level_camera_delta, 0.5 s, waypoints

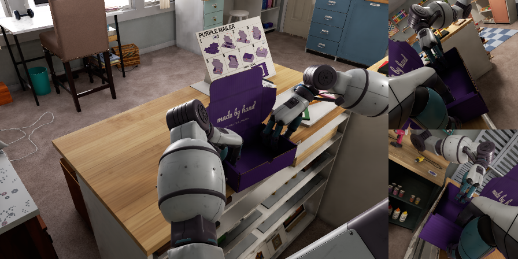R 277 610 803, -15 99 -8, -87 -17 -47, 11, tips 21 45 152, 29 75 153, 6 78 153. L 95 612 683, 3 100 4, -77 5 -63, 5, tips 20 -38 154, 29 -61 152, 6 -65 153. Base. Camera 652, 0 57 82, 100 0 0

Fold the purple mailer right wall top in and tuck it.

R498498498500499499499t501503500i501498500m500499500 L501501501500500500495t504485496i500510496m500503498 B500500500
